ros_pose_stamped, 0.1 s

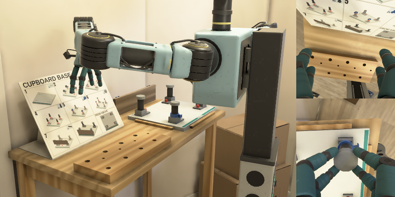R 241 -506 86, 0 0 -100, -98 20 0, 23, tips 19 -19 130, 19 20 130, -19 19 130, -19 -19 131. L 513 122 208, 0 0 -100, 0 -100 0, 112, tips 19 66 131, 19 -66 131, -19 -66 131, -19 66 131. Base. Camera -196 1178 512, 39 -88 -27, -92 -40 0
right_pose: {position: {x: 0.2407, y: -0.5063, z: 0.0864}, orientation: {x: 0.634, y: -0.773, z: 0.000, w: 0.001}}
right_gripper: {position: 0.0233}
right_thumb: {thumb_x: 0.0191, thumb_y: -0.0194, thumb_z: 0.1300}
right_index: {index_x: 0.0186, index_y: 0.0201, index_z: 0.1304}
right_middle: {middle_x: -0.0186, middle_y: 0.0191, middle_z: 0.1305}
right_ring: {ring_x: -0.0186, ring_y: -0.0186, ring_z: 0.1308}
left_pose: {position: {x: 0.5132, y: 0.1222, z: 0.2078}, orientation: {x: -1.000, y: 0.000, z: 0.001, w: 0.001}}
left_gripper: {position: 0.1117}
left_thumb: {thumb_x: 0.0186, thumb_y: 0.0661, thumb_z: 0.1310}
left_index: {index_x: 0.0186, index_y: -0.0661, index_z: 0.1310}
left_middle: {middle_x: -0.0186, middle_y: -0.0661, middle_z: 0.1310}
left_ring: {ring_x: -0.0186, ring_y: 0.0661, ring_z: 0.1310}
base: {forward: 0.0000, left: 0.0000, turn_left: 0.000}

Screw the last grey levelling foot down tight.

right_pose: {position: {x: 0.2414, y: -0.5064, z: 0.0867}, orientation: {x: 0.398, y: -0.917, z: 0.001, w: 0.001}}
right_gripper: {position: 0.0085}
right_thumb: {thumb_x: 0.0188, thumb_y: -0.0088, thumb_z: 0.1266}
right_index: {index_x: 0.0186, index_y: 0.0027, index_z: 0.1239}
right_middle: {middle_x: -0.0186, middle_y: 0.0007, middle_z: 0.1235}
right_ring: {ring_x: -0.0186, ring_y: -0.0001, ring_z: 0.1234}
left_pose: {position: {x: 0.5132, y: 0.1220, z: 0.2077}, orientation: {x: -1.000, y: 0.000, z: 0.001, w: 0.000}}
base: {forward: -0.0001, left: 0.0001, turn_left: 0.000}
